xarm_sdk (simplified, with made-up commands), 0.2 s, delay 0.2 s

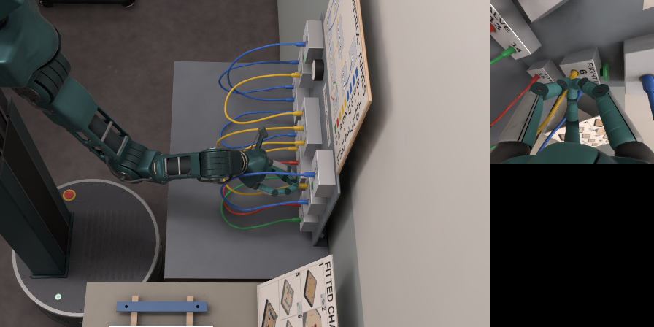R 645 -120 1028, 88 -17 -44, 13 -81 58, 0, tips 0 -8 153, 4 2 153, -7 4 154. Base. Camera 426 -769 2428, 7 45 -89, 100 -3 6
arm.set_servo_cartesian([645.1, -119.7, 1027.9, 127.5, -43.2, 51.2])
arm.set_gripper_position(0)
arm.move_thumb(0.0, -8.5, 152.8)
arm.move_index(4.3, 2.5, 152.7)
arm.move_middle(-7.3, 4.2, 154.4)
base.move(0.0, 0.0, 0.0)

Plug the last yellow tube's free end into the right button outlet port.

arm.set_servo_cartesian([640.1, -119.9, 1026.3, 127.2, -43.4, 51.4])
arm.move_thumb(0.0, 3.5, 146.8)
arm.move_index(-9.5, -5.4, 143.6)
arm.move_middle(10.8, -5.8, 143.4)
base.move(0.2, 0.0, 0.0)
